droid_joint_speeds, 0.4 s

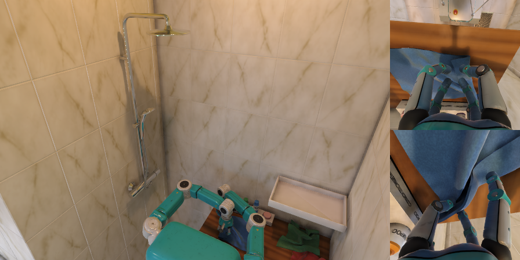R joints 93 11 -65 60 -95 94 121, 501 46 38, -3 3 -100, -57 82 4, 2, tips 0 -8 124, 75 0 122, 0 8 125, -75 0 122. L joints 101 21 -69 101 -86 93 -121, 356 -41 88, 6 0 -100, -75 66 -5, 25, tips 0 20 122, 18 0 122, 0 -19 122, -18 0 122. Torso joints 331. Base. Camera -615 -357 1357, 77 42 -49, 47 -88 0

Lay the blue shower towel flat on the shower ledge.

[-0.04, -0.03, -0.06, 0.02, -0.08, -0.07, 0.04, 1.00, 0.000, 0.000, 0.000, 0.000, 0.000, 0.000, 0.000, 0.000, 0.000, 0.000, 0.000, 0.000, -0.05, -0.02, 0.03, -0.13, 0.08, 0.00, -0.28, 0.77, 0.000, 0.000, 0.000, 0.000, 0.000, 0.000, 0.000, 0.000, 0.000, 0.000, 0.000, 0.000, 0.000, 0.000, 0.000, 0.000]
